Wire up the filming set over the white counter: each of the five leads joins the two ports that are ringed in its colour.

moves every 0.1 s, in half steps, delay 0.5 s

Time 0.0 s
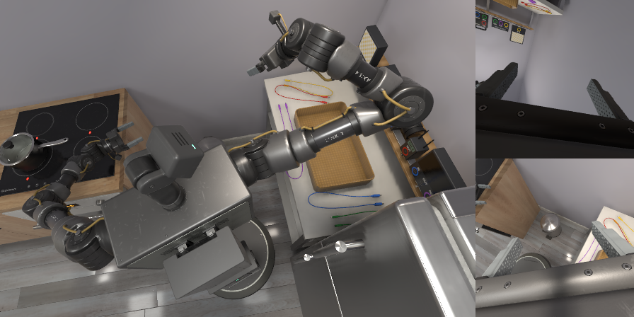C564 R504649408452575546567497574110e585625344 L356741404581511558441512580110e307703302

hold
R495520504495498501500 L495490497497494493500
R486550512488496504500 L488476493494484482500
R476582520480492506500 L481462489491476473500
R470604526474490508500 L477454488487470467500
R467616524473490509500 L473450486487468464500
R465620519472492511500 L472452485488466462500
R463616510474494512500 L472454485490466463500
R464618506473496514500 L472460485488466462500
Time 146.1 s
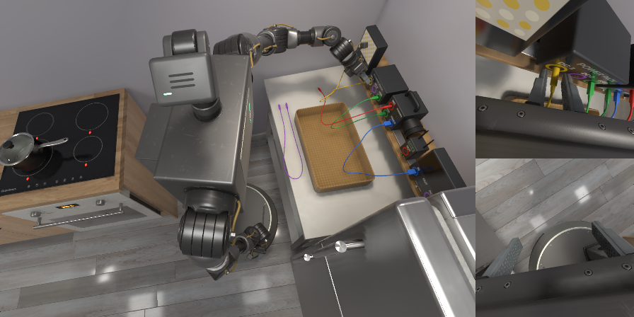C564 R483838271470588463405476521110e462729260 L629737456569568474515452414023e520684473

L433476502
L459486498
hold
hold
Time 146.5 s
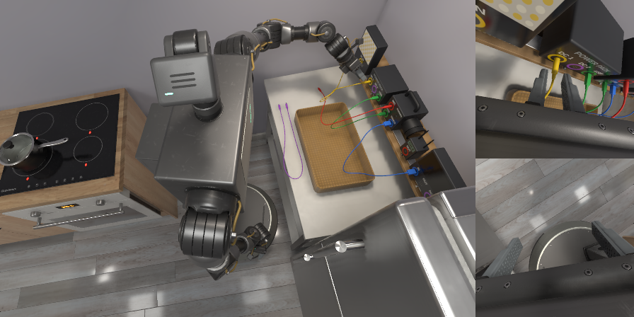C564 R483838271469588463405476521110e462729260 L621732458569568474515452413023e513682477

hold
hold
L485502505501514494500
L468504511501530487500
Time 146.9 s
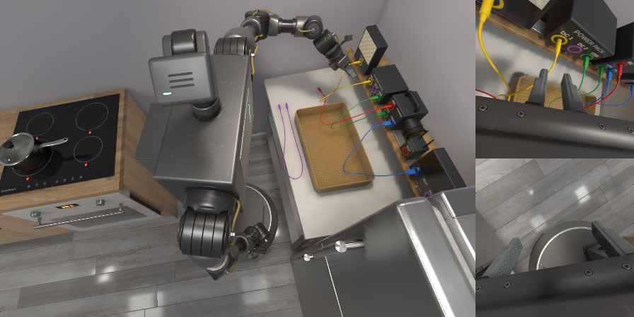C564 R482838271470588463405476521110e462729260 L610727458569568474515452414023e501675485

L455508517501546479500
L446510519498552476500
L443510521499556474500
L441510520499556474500
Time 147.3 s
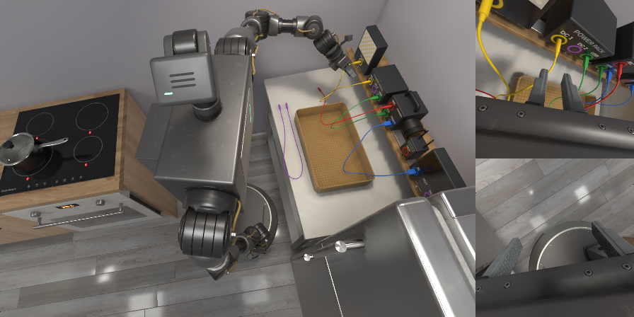C564 R483838271469588463405476521110e462729260 L610728458569567472512452413023e500674485

L442510519502558473500
L443510517505556473500
L446512519509554473500
L451512519511552474500
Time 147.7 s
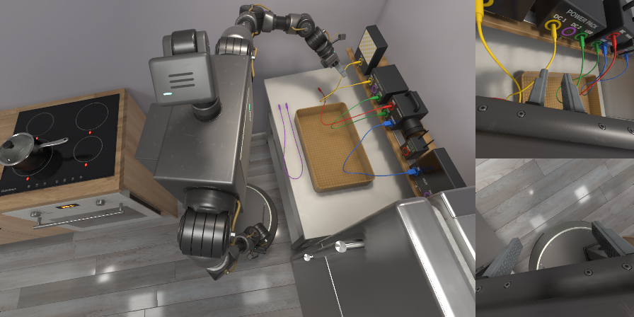C564 R482838271470588463405476521110e462729260 L601729461566558453481453414023e495671488

L456510522516552474500
L461510521518550474500
L466510521525548471500e561472488
L469512521529544471500e545472492
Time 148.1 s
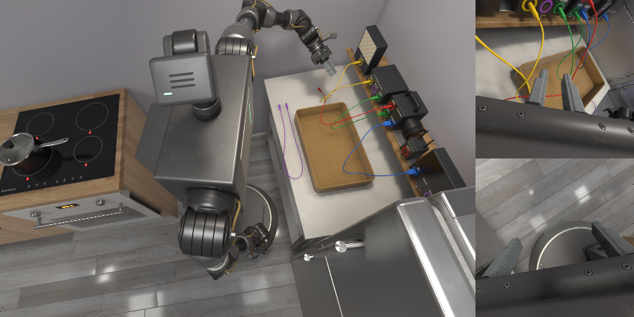C564 R483838271469588463405476521110e462729260 L590731465554549431443462428023e497666489

L473514521535542470500
L478516521538540469500
L483514520539538467500
L488514521540536468500
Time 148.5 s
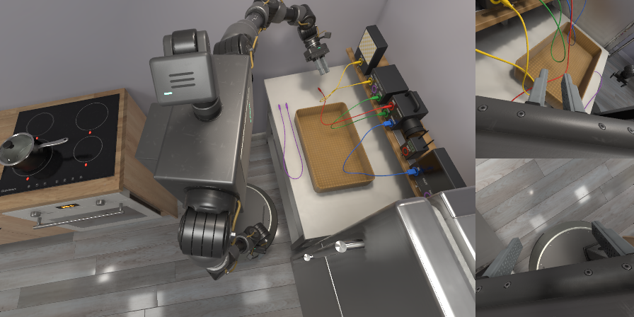C564 R483838271469588463405476521110e462729260 L582734470537548421416481449023e508661488

L492512521540534468500
L494512522539536467500
L494512522537536466500
L496510521537538466500
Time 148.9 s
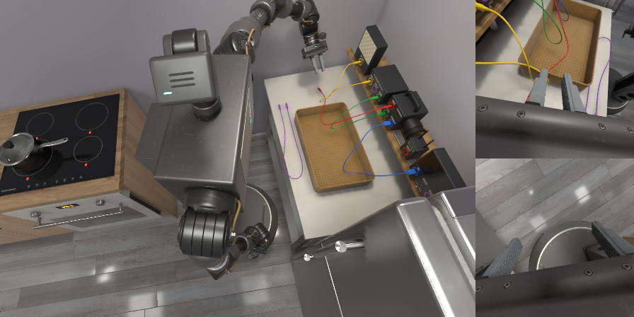C564 R483838271469588463405476521110e462729260 L577736474527560425404510474023e515655487

L499510521536540468500
L502508520533542469500
L505508519530544469500
L506506520529546471500
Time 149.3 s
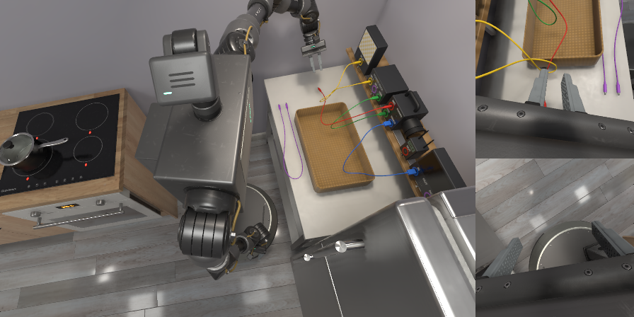C564 R483838271469588463405476521110e462729260 L575739479525574437408537507023e511649490

L507506519528546473500
L508506517528548473500
L511506516526550473500
L512506514523552477500
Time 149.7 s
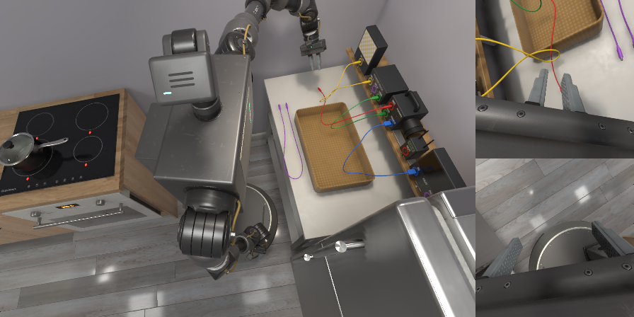C564 R483838271469588463405476521110e462729260 L575741483526581448424551541023e510647491

L515506514522554479500
L515506514521554480500
L518504513521554480500
L518504513520556482500
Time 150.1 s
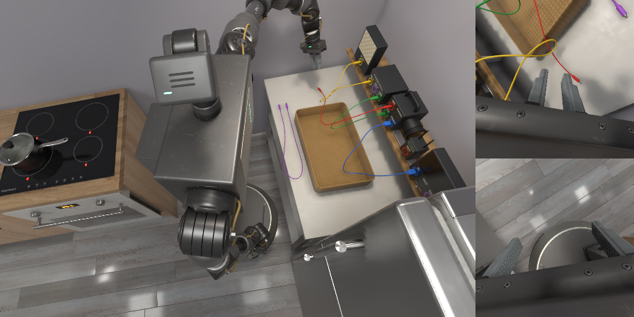C564 R483838271470588463405476521110e462729260 L577742486526586455452552571023e511647490

L518504513521556485500
L518504513521556485500
L521504512519556484500
L519504514519556484500
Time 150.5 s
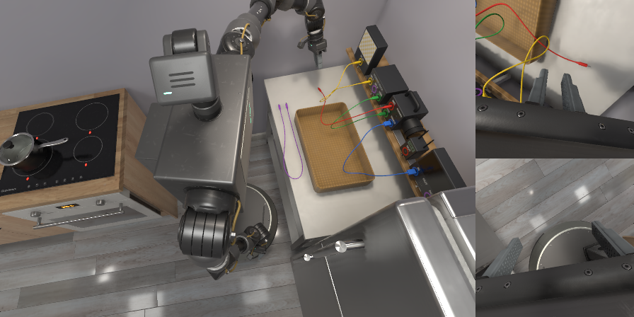C564 R483838271469588463405476521110e462729260 L580743489522589459489544589023e517648488

L519504514520558482500
L518504513522558483500
L518502513519556484500
L519502514519556484500
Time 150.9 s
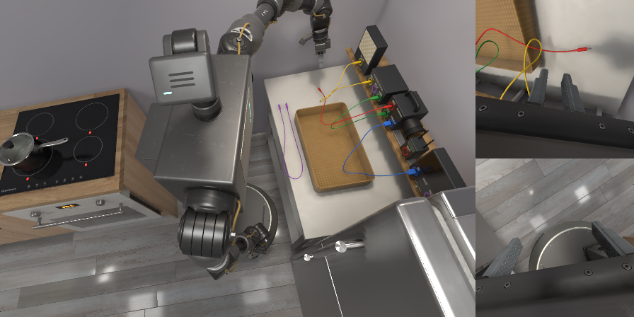C564 R483838271469588463405476521110e462729260 L584744492518592464528531591023e525648485

L518502513518550485500
L517504510516542489500
L510502506510526492500
hold
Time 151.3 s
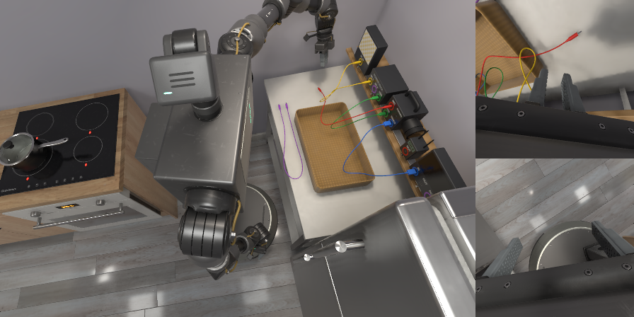C564 R483838271469588463405476521110e462729260 L587745494515594470560516579023e529648482

hold
hold
R500502500 L500502500
R500512500e498512499 L500510500e500510500
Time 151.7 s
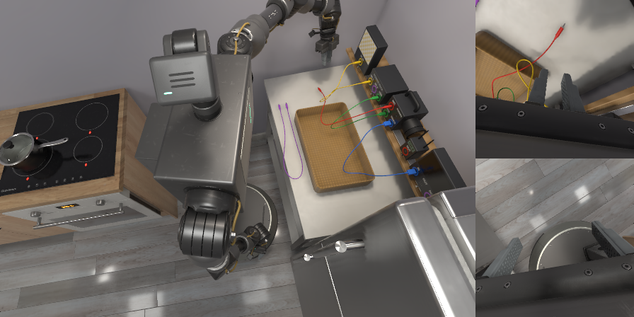C564 R483838271469588463405476521110e462729260 L591745497515596476583501555023e533647480

R500526500e499528497 L500526500e500524500
R498540499e499542497 L498542499e500540500
R498552499e504546505 L500552500e502550497
R500558500e508548510 L500556500e504554498
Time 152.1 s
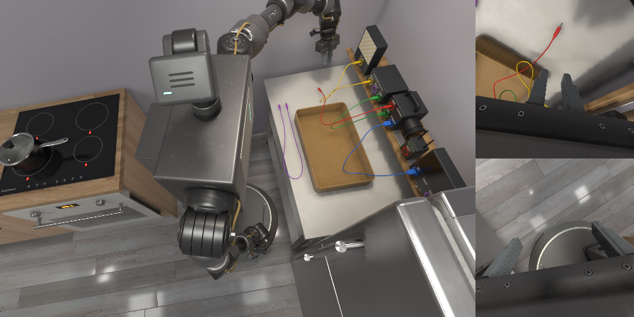C564 R482838271469588463405476521110e462729260 L591745497516596476584500555023e533647480

R502552501e506546506 L500550500e501550498
R501546498e500544500 L500546500e500546500
R500542500e497544498 L500542500e500544500
R498544499e498546499 L498544499e500544500
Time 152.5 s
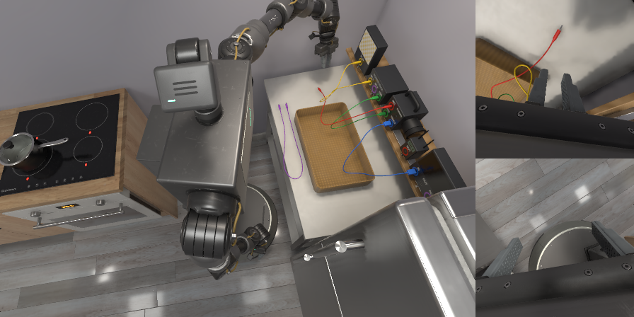C564 R482845271469588463405476521110e462736261 L590753497516596476584500555023e533654480

R498546499e500546500 L500546500e500546500
R500544500e498546499 L500546500e500546500
R502542501e498546499 L500544500e500544500
R500540500e496544495 L500538500e499540502
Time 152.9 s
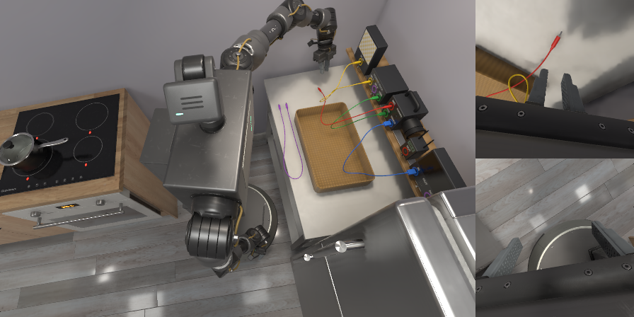C564 R483854271469588463405476521110e463743262 L591762497516596476584500555023e534662480

R498532499e490542489 L498528499e495534504
Re492526490 L500514500
hold
hold
